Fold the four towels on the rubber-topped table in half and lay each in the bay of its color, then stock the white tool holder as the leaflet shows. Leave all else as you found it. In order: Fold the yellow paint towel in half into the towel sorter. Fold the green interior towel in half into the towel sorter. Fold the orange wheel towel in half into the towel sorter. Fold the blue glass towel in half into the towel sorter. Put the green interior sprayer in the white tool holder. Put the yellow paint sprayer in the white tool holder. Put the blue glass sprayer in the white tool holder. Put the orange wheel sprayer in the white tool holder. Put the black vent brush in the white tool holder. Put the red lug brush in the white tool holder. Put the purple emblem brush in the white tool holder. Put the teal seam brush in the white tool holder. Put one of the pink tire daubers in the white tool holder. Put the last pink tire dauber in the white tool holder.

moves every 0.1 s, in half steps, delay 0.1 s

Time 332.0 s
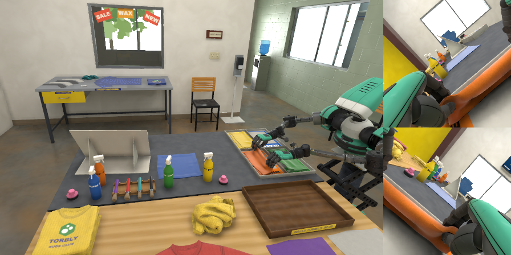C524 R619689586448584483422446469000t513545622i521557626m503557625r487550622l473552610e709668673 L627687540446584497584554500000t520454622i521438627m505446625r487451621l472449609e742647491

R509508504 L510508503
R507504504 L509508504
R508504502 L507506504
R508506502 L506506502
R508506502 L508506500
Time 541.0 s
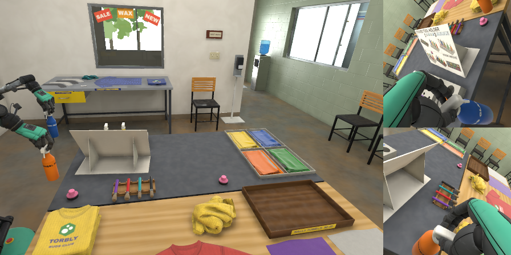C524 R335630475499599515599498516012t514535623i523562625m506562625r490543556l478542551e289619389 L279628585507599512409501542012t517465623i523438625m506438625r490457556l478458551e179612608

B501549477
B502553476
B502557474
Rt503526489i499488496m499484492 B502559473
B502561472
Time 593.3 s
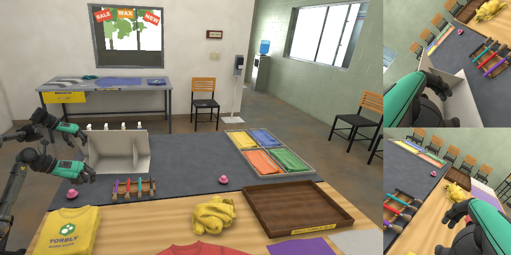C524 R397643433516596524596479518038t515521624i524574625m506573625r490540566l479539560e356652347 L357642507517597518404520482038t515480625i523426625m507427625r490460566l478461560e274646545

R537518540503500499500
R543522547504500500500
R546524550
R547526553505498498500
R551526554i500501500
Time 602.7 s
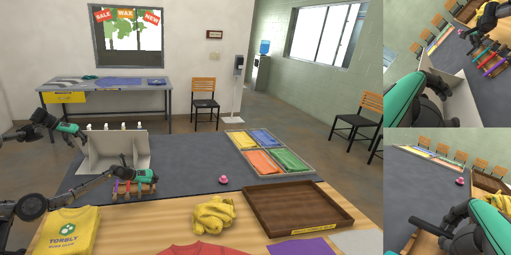C524 R451687490518591538595474518010t516536623i524561625m506561625r490542556l478542551e359654407 L357642507517597518404520482038t515480625i523426625m507427625r490460566l478461560e274646545

R500482500
R500486500
R500488500
R500492500
hold
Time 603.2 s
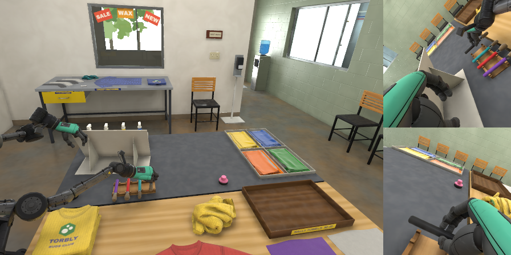C524 R451683490518591538595474518010t516536623i524561625m506561625r490542556l478542551e359652407 L357642507517597518404520482038t515480625i523426625m507427625r490460566l478461560e274646545

hold
R500496496498500499500
R497492492 Li500501500
R497488486498498499500 L499498497
R495484481496498498500 L500498496
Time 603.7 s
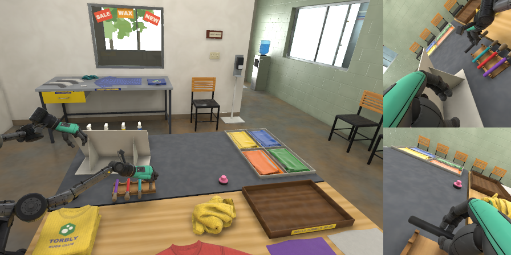C524 R451682489518591537595474518010t516536623i524561625m506561625r490542556l478542551e359652406 L357642507517597518404520482038t515480625i523427625m507427625r490460566l478461560e274646545

R495478476495496496500e513506464
R493476471495496496500e514506458 L502500496t500499500i500499500
R493474466493496495500 L502500494i500500501
R493472465494494493500 L501498494
R491472464494494493500 Li500501500
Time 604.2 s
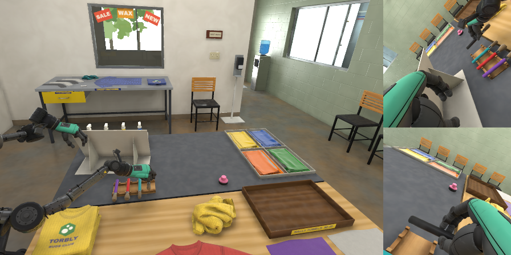C524 R449676481521592533593471523010t516536623i524561625m506561625r490542556l478542551e362654397 L357642506517597518404520482037t516479625i523427626m507427625r490460566l478461560e275646544

R492472462493494495500 L500500496
R492474462492494494500 L501500494m499500500
R492476462492494492500t500516494r500501499 L501500492
R492476462492494492500 L505500493
R491476459491492492500 L509502493
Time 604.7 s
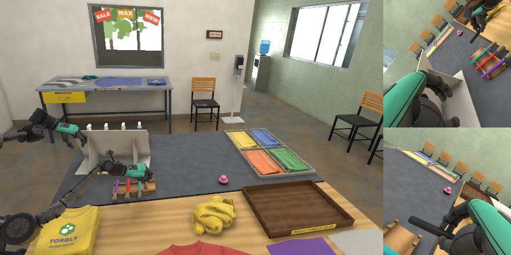C524 R447669471525592529589466530010t515536623i524561625m506561625r490543556l478542551e363656385 L358642504517597518404520482036t516479625i523428625m506427625r490460566l478461560e276646544

R490476457491492492500 L515506489
R490478452489490491500 L521510487499500497500
R491478449488490488500 L528514486
R490476446487490486500 L534516486502500496500
R489476445486488487500 L540518482502500496500
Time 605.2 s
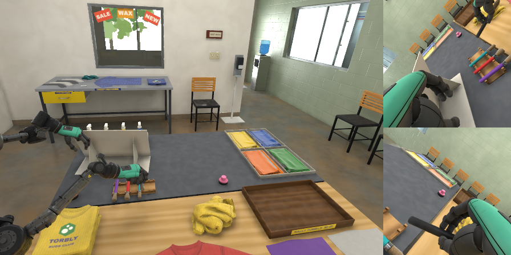C524 R445663458532592521583462541010t515536623i524561625m506561625r490543556l478542551e363655373 L363645501518597517404521482036t516479625i523428625m506427625r490460566l478461560e280647542

R489478445486488487500e494484443 L543520481502500496500
R489478445486488487500 L545522482500500496500
R488478447486488487500 L546524483501500494500
R486482451486490487500 L549526482
R487484453488490488500 L551526483500500496500
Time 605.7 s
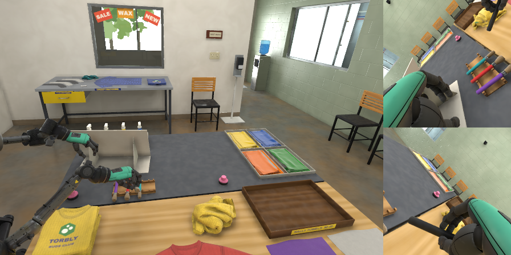C524 R441657443542590513573459555010t515536623i524561625m506561625r490543556l478542551e360652358 L376651496522596518405525482036t516479625i523428625m506427625r490460566l478461560e286650537

R489486459489490491500 L550526484501500494500
R490484461489492491500 L550526484
R489486465491492492500 L547524485502500496500
R488488467491492492500 L545524486502500494500
R487490469491494492500 L542524488
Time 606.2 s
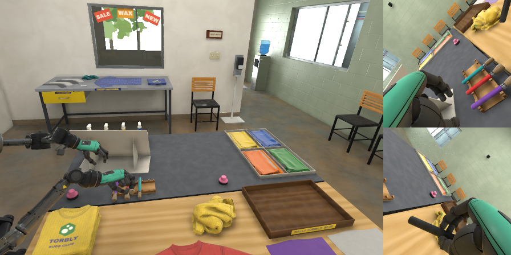C524 R438653432549587507564459565010t515536623i524561625m506561625r490543556l478542551e356649346 L389658491524595519406528482036t516479625i523428625m506427625r490460566l478461560e293652530

R485488470492494492500 L539524490500500496500
R485488470492494492500 L536524491
R487490470492494492500 L535524493
R488492473492494492500 L537528494502500496500
R489492476492494492500 L538530492
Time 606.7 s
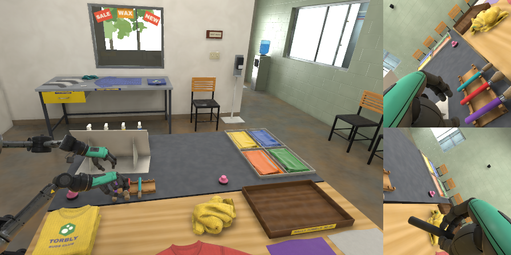C524 R434651424555583503557459572010t515536623i524561625m506561625r490543556l478542551e352646338 L400665489527595519406530482036t516479625i523428625m506427625r490460566l478461560e298654524

R490492478493494495500 L538532492e516502483
R493494482494496498500 L539532495499500497500
R495496487496498498500 L539532495500500496500
R497496492499498497500 L537530494
R497498497 L535530495
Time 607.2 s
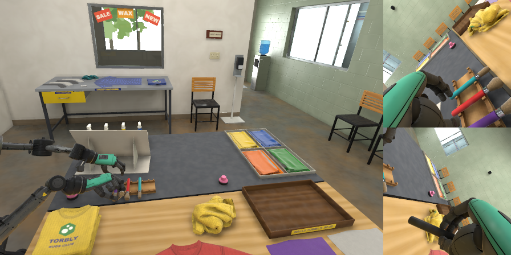C524 R432649419558581501552461576010t515536623i524561625m506561625r490543556l478542551e348643332 L411674487529594519407532482036t516479625i523428625m506427625r490460566l478461560e302655518

L532530496
L530528495501500498500
L528524497502500496500
L523520497
L519516497
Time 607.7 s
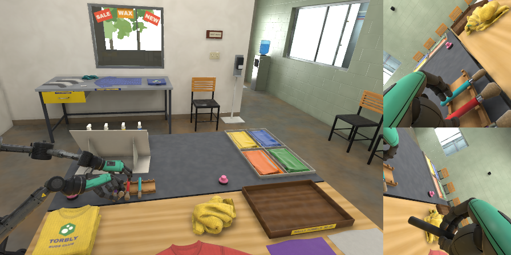C524 R432649419559581502552461576010t515536623i524561625m506561625r490543556l478542551e348643331 L419681485530593520407533483036t516479625i523428625m506427625r490460566l478461560e306656511

L512510497
L507506499
hold
L502500501
Rt502516494
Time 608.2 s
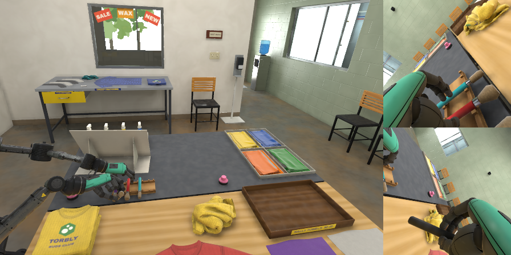C524 R432649419559581502552461576010t515536623i524561625m506561625r490543556l478542551e348643332 L422684485530593520407534483036t516479625i523428625m506427625r490460566l478461560e308656508

hold
L498500499
hold
L500502500
L500504500i500501500m500501500
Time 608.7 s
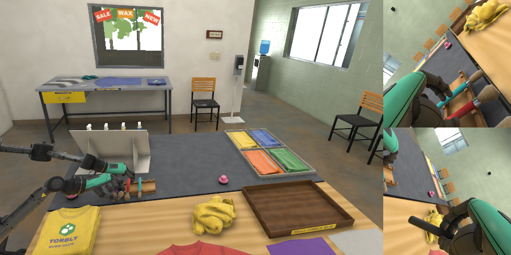C524 R432649419559581502552461576010t516536623i524561625m506561625r490543556l478542551e348643332 L422684485530593520407534483036t516479625i523428625m506427625r490460566l478461560e308656508

L500508500i501500500m501500500
L500510500t499499500i500501500m500501500
L500510500i500499500m500499500
L502512501499500497500i500501500m500501500
L501512503i500499500m500499500
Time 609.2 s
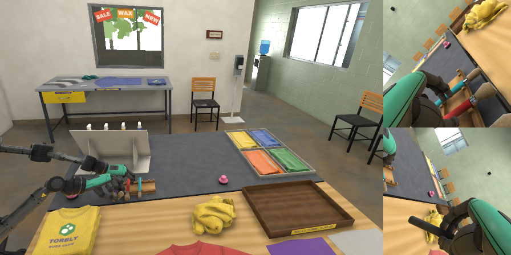C524 R432649419559581502552461576010t516536623i524561625m506561625r490543556l478542551e348643332 L422686485530593520408534483035t515478625i524428625m506427625r490460566l478461560e307657508

L501512503i500501500m500501500
L500512500t500499500i500501500m500501500
L500514500t501495499i500502500m500502500
L500512500t500499500i500501500
L500510500
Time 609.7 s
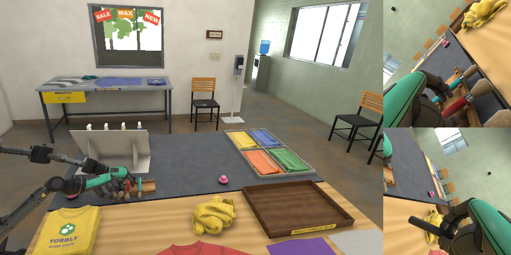C524 R432649419559581502552461576010t516536623i524561625m506561625r490543556l478542551e348643332 L423690485531593519408534482031t515475624i524429625m506429625r490460566l478461560e307659507

L500508500
L502506501
L500502500500502500500
L500500500
hold
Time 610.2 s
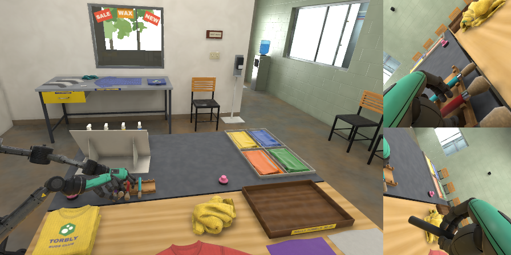C524 R432649419559581502552461576010t516536623i524561625m506561625r490543556l478542551e348643332 L423692485531593519408534483032t515476624i524430625m506429625r490460566l478461560e307659507

hold
Lt500498500i500502500m500502500
Lt500496499m500501500l501500500
Lt501490498i499504499m500504499r500500498l501500498
Lt501484496i499508498m500507498r500500497l501500497
Lt500501501i500501501m500501501r500500501l500500501
Lt500505501i501498501m500499501r500500502l500500502
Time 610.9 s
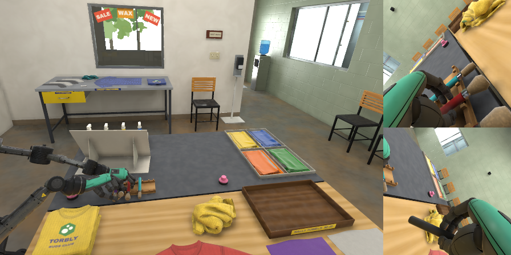C524 R432649419559581502552461576010t516536623i524561625m506561625r490543556l478542551e348643332 L423692485531593519408534483014t516465622i523436624m506435624r490460564l479461557e307659507

Lt500497500i500501500m500503500r500499500l500499500
Lt501485496i499508498m500508497r500500497l500500497
Lt500501501i500501500m500501500r500500501l500500501
Lt500502500i500499500m500500501r500500502l500500501
Lt501494498i500502499m500503499r500500499l501500500
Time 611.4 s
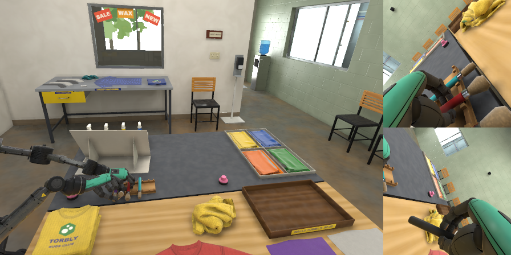C524 R432649419559581502552461576010t516536623i524561625m506561625r490543556l478542551e348643332 L423692485531593519408534483015t515466623i523437625m506436624r490460565l479461559e307659507

Lt501484495i499507498m500508497l501500497
Lt501484495i499507498r500500497
Lm499508497r500500497l500500497
Li499507498r500500497
Lr500500497l500500498
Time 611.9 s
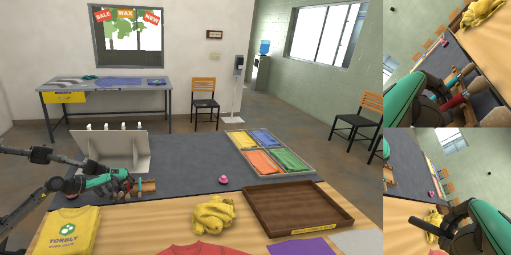C524 R432649419559581502552461576010t516536623i524561625m506561625r490543556l478542551e348643332 L423692485531593519408534483011t515464623i523438624m506438624r491460562l479461555e307659507

Lr500500497l500499498
Lt502485495l500499498
Lr499499498l500499498
hold
hold
Lr500499499l500499499
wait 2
L500496500r500499499
L500494500
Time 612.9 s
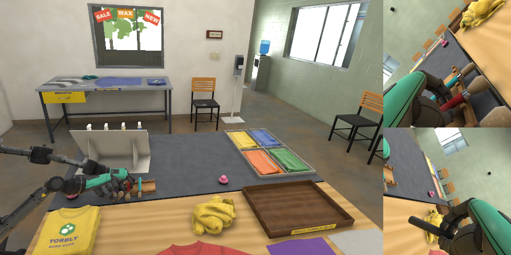C524 R432649419559581502552461576010t516536623i524561625m506561625r490543556l478542551e348643332 L423692485531593519408534483011t515464623i523439624m506438624r490458557l478458551e307659507

Rt501516494m499493498 L500490500
L500486500
L498484499
Rt501517493i499492497m500491496 L498482499e502488505
L500480500
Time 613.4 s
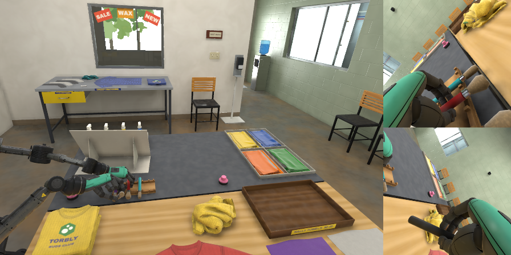C524 R432649419559581502552461576010t515536623i524561625m506562625r490543556l478542551e348643332 L423689485531593519408534483010t516464623i523438624m506438624r490458556l478458551e307659507

L500480500
L498480499
L500480500
L500482500
L498486499
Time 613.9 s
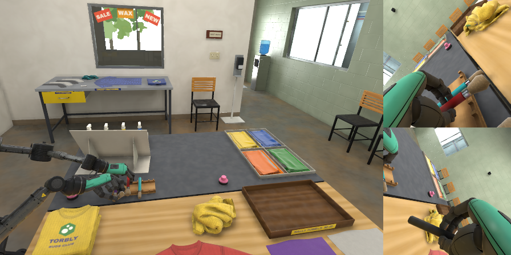C524 R432649419559581502552461576010t515536623i524561625m506561625r490543556l478542551e348643331 L423684485531593519408535483010t516464623i523438624m506438624r490458556l478458551e308656508

L498490499
L500492500
hold
hold
hold
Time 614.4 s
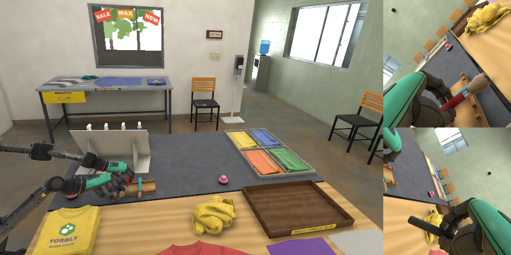C524 R432649419559581502552461576010t515536623i524561625m506561625r490543556l478542551e348643332 L423682485531593519408534483010t516464623i523438624m506438624r490458556l478458551e308655508

L496496498
L494494499
R500498500 L491490501t500485494m500507498r500499499
R500496500 L487484499
L484480497
R498496499 L479478498498502499500
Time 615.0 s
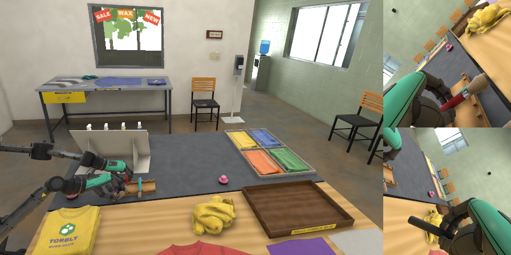C524 R432649419559581502552461576010t515536623i524561625m506561625r490543556l478542551e348643332 L421680485531593519408535483010t515464623i523438624m506438625r490457556l478458551e307655510

R498496499 L477474497
L474472500498502499500
R500496500 L473470497
R500496500 L471470496498502499500
R497494501 L471468496e488490523
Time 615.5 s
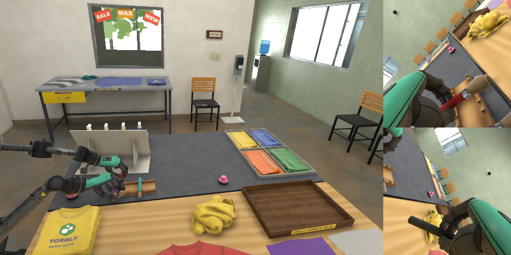C524 R432648419559581502552461576010t515536623i524561625m506561625r490543556l478542551e348643332 L415673485533593518408535484010t515463623i523438624m506438625r490457556l478458551e304655515

R495492502 L472470499498502499500
R490490502 L472470499
R488488503 L470470498497502501500
R485486505 L470470500
R480484507 L467472501498502499500
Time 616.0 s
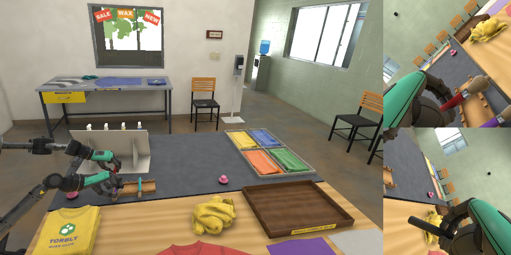C524 R431646420559581502552461576010t515536623i524561625m506561625r490543556l478542551e348642332 L407665484534593515408536485010t515463623i523438624m506438625r490457556l478458551e301654521

R477482508 L464470504498502499500
R476480510 L459468504498502499500
R475480509 L455464505496502498500
R473480508 L452464506496502500500
R472480510 L452464506497504501500
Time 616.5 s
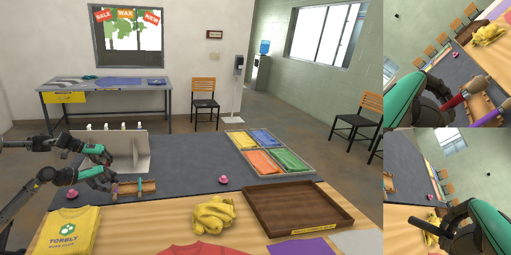C524 R425642422559581502552461576010t515536623i524561625m506561625r490543556l478542551e348641332 L397656485535593513408537486010t515463623i523438624m506438625r490457556l478458551e296654527

R471480512 L449462507498504499500
R471480512 L449464509498502499500e473488528
R472478510 L449464509496502500500
R472478510 L449464509496502500500t502486495m500508497
R472480510e505492504 L450466509497502501500
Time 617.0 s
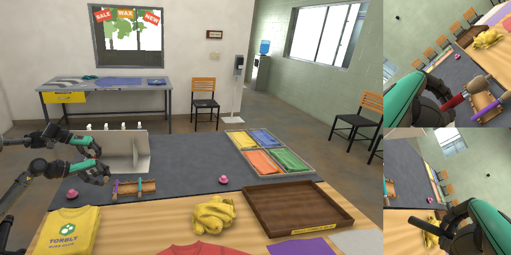C524 R418636425559581502552461576010t515536623i524561625m506561625r490543556l478542551e350641333 L383647488536593509408537487010t515463623i523438624m506438625r490457556l478458551e289651534

R475482509 L455468509498504499500
R477484508 L457468508
R477486508 L460472507497502501500
R480486507t501517494i498492498m500490496 L465476507497502501500
R484488506 L470480505498502499500
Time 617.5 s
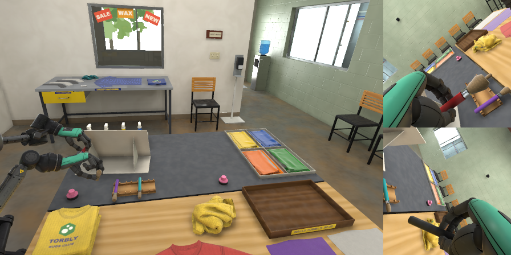C524 R411632428559581502552461576010t515536623i524561625m506561625r490543556l478542551e351639335 L371638490537593506408538489010t516464623i523438624m506438625r490457556l478458551e283649539

R487490505 L477484503
R490492502 L483488504
R493496501 L488492502
R497498501
hold
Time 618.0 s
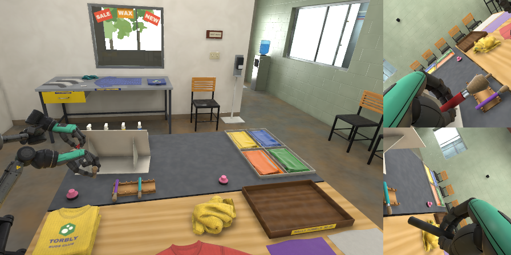C524 R408629429559581502552461576010t515536623i523561625m507561625r490543556l478542551e352639336 L365635491538593505408538489010t516464623i523438624m506438625r490457556l478458551e280649541

hold
L500498500
hold
L500498500498500499500
B497501497
B489505487
B477511473
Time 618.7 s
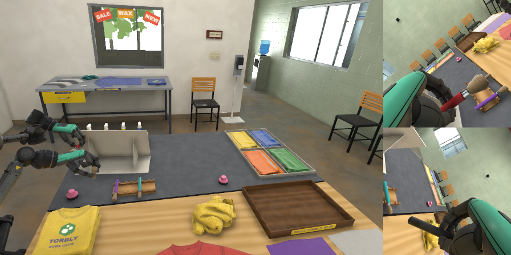C524 R408630428558581501553461576010t515536623i523561625m507561625r490543556l478542551e351639336 L366635491537593504408538490010t516464623i523438624m506438625r490457556l478458551e280649541

B465517461
B456522450
B450526442
B446528438
B445528437
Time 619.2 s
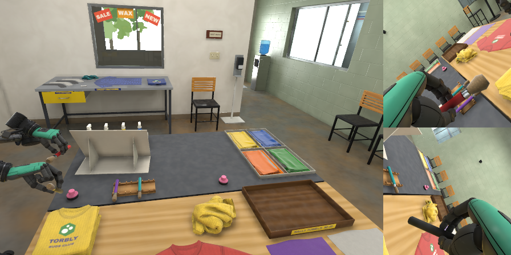C524 R381629402558581491565461565010t515536623i523561625m507561625r490543556l478542551e315639323 L351634471538593498408538506010t516464623i523438624m506438625r490457556l478458551e277649536

B447527438
B452524444
B460520453
B470515465
B481509479
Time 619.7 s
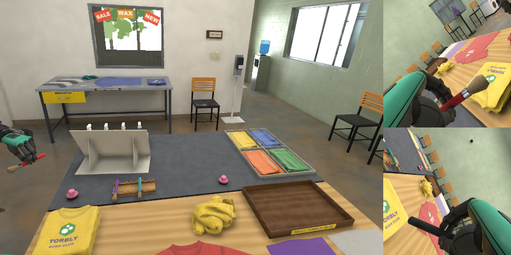C524 R345629378555581479577460551010t515536623i523561625m507561625r490543556l478542551e262639314 L329634452537592490411538525010t516464623i523438624m506438625r490457556l478458551e271649531

B492504492
B498504498
B498508498
B496513497
B495518496
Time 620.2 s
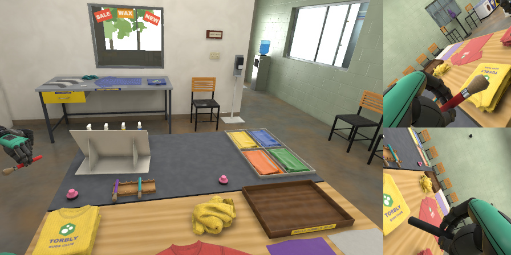C524 R341630377554581478578461548010t515536623i523561625m507561625r490543556l478542551e252639315 L328635451536593489411538528010t516464623i523438624m506438625r490457556l478458551e269649531

B493524495
B492529494
B491533493
B490537491
B488542490
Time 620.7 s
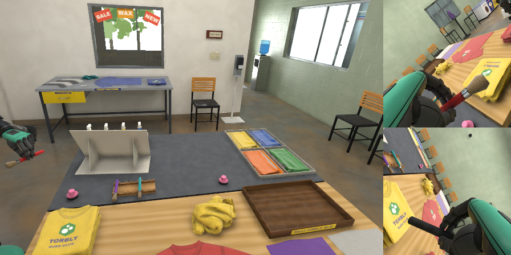C524 R334630389554581477579461547010t515536623i523561625m507561625r490543556l478542551e245639327 L323635464536593488412538529010t516464623i523438624m506438625r490457556l478458551e267649543

B487545490
B486548489
B486552488
B485555487
B484556487
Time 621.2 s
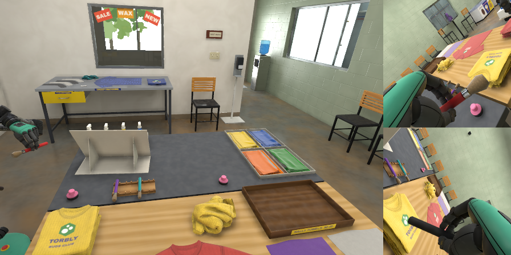C524 R324629409553581474581461543010t515536623i523561625m507561625r490543556l478542551e233639350 L315634484535593487414538533010t516464623i523438624m506438625r490457556l478458551e263649565

B484557487
Lt500486495i500507498 B484559486
B483560486
Rt502517494i499493498m499490495 B483559486
B483559486
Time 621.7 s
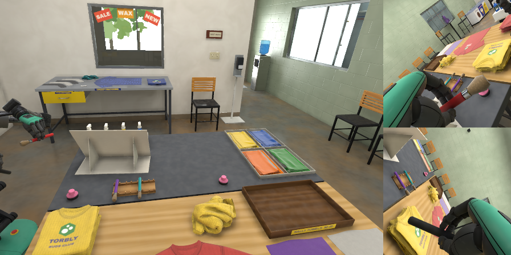C524 R313630434551581472583461539010t515536623i523561625m507561625r490543556l478542551e219639380 L308635509535593485415538537010t515464623i524439624m507438625r490457556l478458551e260649593

B484558487
B484557487
L500500500 B484555487
B485553487
B486550488
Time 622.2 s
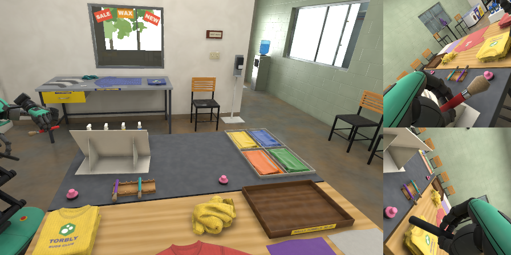C524 R303629459550581469585461535010t516536624i524561625m506561625r490543556l478542551e206639410 L301635535534593483417538542010t515464623i524439624m507438625r490457556l478458551e258649620

B487547489
B488544490
B489540491
B489536492
B491531493
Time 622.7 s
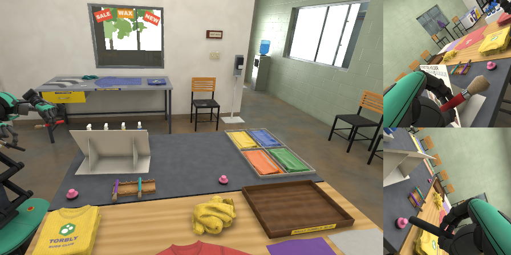C524 R296629479549581467587461531010t516536624i524561625m506561625r490543556l478542551e197639434 L298635554533592481419538545010t515464623i524439624m507438625r490457556l478458551e258649642

B492527494
B494522495
B495517496
B497511497
B498506499
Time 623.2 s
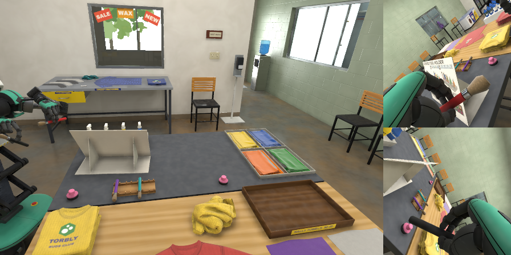C524 R293629489548581466587461530010t516536624i524561625m506561625r490543556l478542551e193639447 L296635565533592481420538546010t515464623i524439624m507438625r490457556l478458551e258649655

B499503500
B499505499
B499511497
Lt502486495 B498518496
B497524495
